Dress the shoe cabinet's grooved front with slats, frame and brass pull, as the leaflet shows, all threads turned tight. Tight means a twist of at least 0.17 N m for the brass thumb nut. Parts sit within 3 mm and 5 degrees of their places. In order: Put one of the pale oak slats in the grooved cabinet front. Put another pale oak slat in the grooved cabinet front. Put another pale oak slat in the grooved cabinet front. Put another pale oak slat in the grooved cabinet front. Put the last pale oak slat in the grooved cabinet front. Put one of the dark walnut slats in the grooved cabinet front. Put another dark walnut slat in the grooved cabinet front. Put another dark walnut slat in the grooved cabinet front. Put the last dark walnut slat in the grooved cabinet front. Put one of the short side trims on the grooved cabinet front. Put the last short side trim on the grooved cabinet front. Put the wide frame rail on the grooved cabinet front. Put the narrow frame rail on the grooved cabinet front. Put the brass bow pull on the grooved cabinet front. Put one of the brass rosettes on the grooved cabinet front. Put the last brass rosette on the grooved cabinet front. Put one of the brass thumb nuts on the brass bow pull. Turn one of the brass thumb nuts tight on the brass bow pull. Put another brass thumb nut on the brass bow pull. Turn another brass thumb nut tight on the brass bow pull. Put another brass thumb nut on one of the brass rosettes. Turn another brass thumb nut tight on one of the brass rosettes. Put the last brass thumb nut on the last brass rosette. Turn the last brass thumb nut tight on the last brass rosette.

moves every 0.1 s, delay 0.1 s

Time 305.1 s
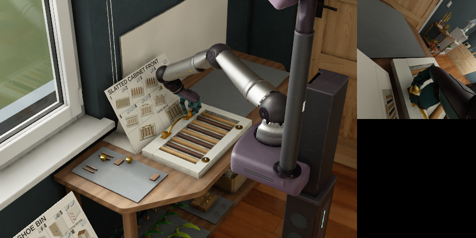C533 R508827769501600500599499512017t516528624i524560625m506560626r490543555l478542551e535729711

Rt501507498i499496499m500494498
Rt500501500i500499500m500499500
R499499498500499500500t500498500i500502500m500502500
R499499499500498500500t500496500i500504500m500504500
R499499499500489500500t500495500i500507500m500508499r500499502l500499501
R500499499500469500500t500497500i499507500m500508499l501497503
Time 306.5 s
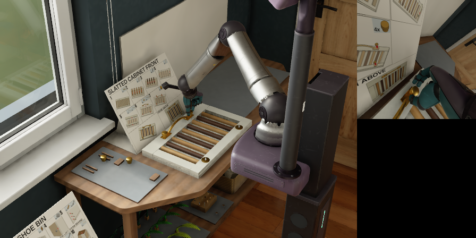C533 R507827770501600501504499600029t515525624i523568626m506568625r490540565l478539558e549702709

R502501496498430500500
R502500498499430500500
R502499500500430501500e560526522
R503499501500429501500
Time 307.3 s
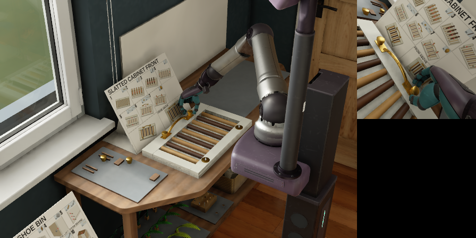C533 R507827769501600501400501497028t515525624i523568626m506568625r490541566l479539559e571718720

R502499501499435500500t500501500i500494500m500495500
R501499500499455500500t500499500i500494500m500494500
R501499500500476500500i500498500
R501499500500491500500t500503499i500498499m500499499
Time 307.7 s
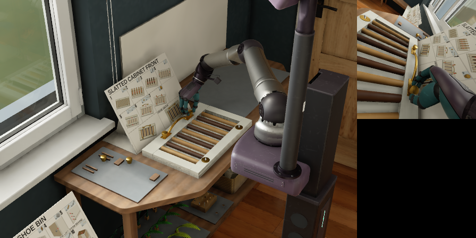C533 R507827769500600500424500435021t515526625i524562626m506562626r490541566l479539559e562734722

R501499500500504500500t500508498i499496498m500498498r500500499l500500499
R500500500500525500500t501513497i499493498m500495497r500500497l500500497
R500499500500546500500t501513497i499492498m500494498
R500499500500561500500i499493498m499494498r500500497
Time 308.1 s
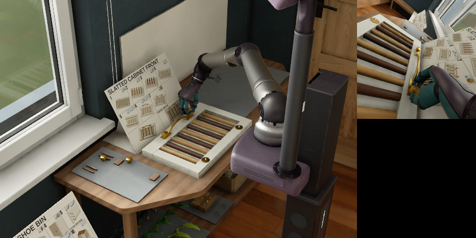C533 R507827769500600500413500450018t515528624i524561626m507562625r490541564l479539557e566728722

R501499500501568500500t501511497i499494498r500500497l501501498
R501499499501571500500t501513497i498493498l501501498
R501499499501573500500r500500497l501501498
R501499499501573500500t502513497r500500497l500500498
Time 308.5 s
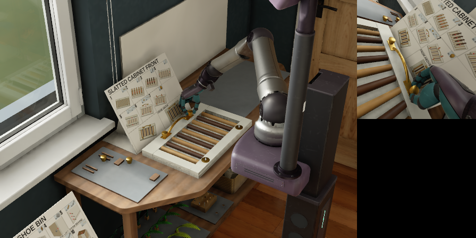C533 R507827769500600499404501528018t514528624i524560626m506561625r490541561l479540555e573712718

R501499499501572500500i499494498l500500498
R502499499501567500500r500501497l500500498e445473479
R501499499501563499500e432481475
R501499500502560499500e437491477
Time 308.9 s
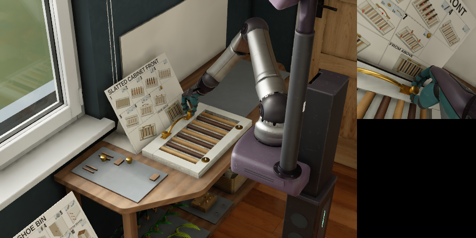C533 R507827769499600499445500583018t514529624i524561626m506562625r490541558l479540552e559702712

R500499500501560499500r499501499l500501499e449502484
R501499500501560499500
R501499499500564499500
R500499499500568499500
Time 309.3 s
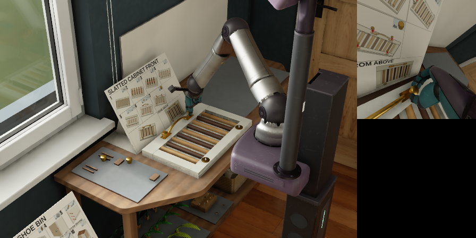C533 R507827769499600501521500598018t515528624i524561626m506561625r490542557l478541551e545704708

R500499499500571499500
R499499498499572500500
R499499499499572500500
R499500498499567500500t501509498i499495499m500497499r500501499
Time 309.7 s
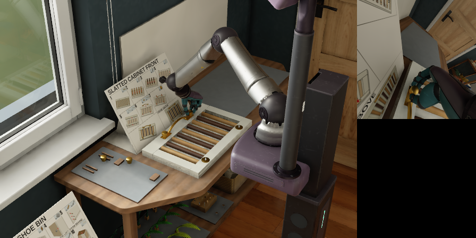C533 R507827769500600501580500559018t515528624i524561626m506561625r490542557l478541551e537718709

R499499498499546500500t500503500i500499500m500499500r500501500
R499499499500523500500t500498500i500501500m500501500r500499500
R500500499500506500500t500496500i500503500m500503500r500499500
R500500499500494500500t501495499i500506499m500506499r500499501
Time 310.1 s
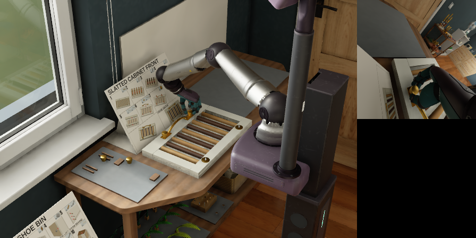C533 R507827769500600500599500513022t515526625i524563626m506563626r490542556l478541551e534728710

R500500499500473500500t501496500i499508499m500506499r500498503l500499504
R500499500500451500500t501500500i500505500r500499506l500499503
R501498500500436500500t500501500m500501500r500500504l501498504
R501498499500430500500t500502500r500500503l501499504
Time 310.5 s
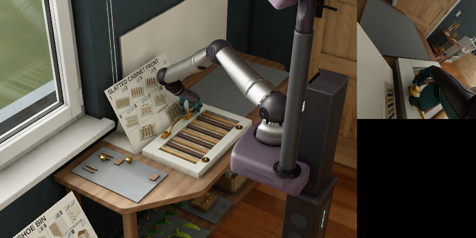C533 R507827769500600500589500545031t515523624i524570625m506569625r490540561l478540554e537718710

R501499499500429500500i500499500r500500502l500499504e520454492
R500499498500429500500r500500502l500500503
R500499498500431500500m501500500r500500502
R500499497499432500500r500500502e531480503
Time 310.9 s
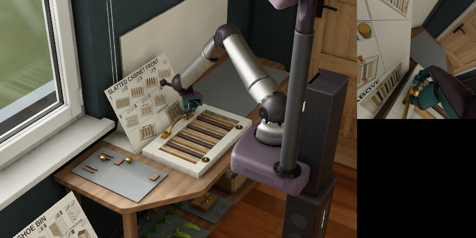C533 R507827770501600501529499596029t516525624i524569626m506568625r490540563l478539559e544704707

R501500497499433500500r500500502l500500501e549492514
R502500497499433500500
R502500498499431501500r500500501
R502499499500430501500
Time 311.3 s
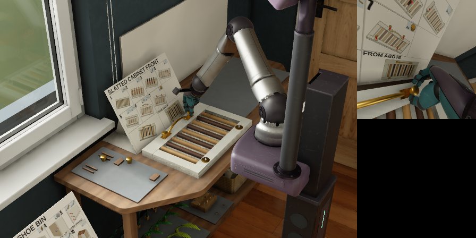C533 R507827769501600500453501588029t516525624i524569626m507568625r490540566l478539560e560703712

R502499500500429501500e550530521
R502498501500429501500
R502499501500428501500
R502499501500428501500t499503500i500495500m500497501
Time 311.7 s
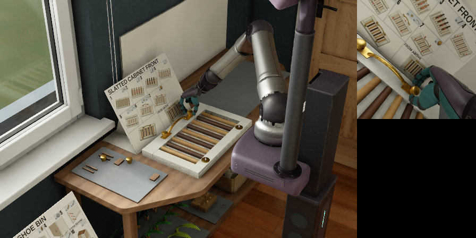C533 R506827769501600500404501526029t516525624i524569626m507568625r490540566l478539560e573713719

R503500501500428501500t499500500i500494500m500496501
R503499501499430500500i500494500m500495500
R503499500499447500500i500494500m500494500
R502499499499468499500i500494500m500494500
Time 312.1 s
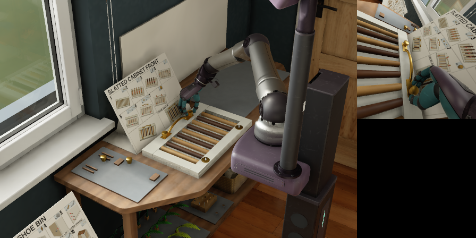C533 R507827769500600501415500447024t515525624i524563626m507564626r490540566l478539560e565731722

Ri500498500m500495500
R502499500500495500500t500504500i499497499m500499499
R502500500t501508499i499495498m499497498r500500498l501500498
Rt501512497i498493497m499495497r500500497
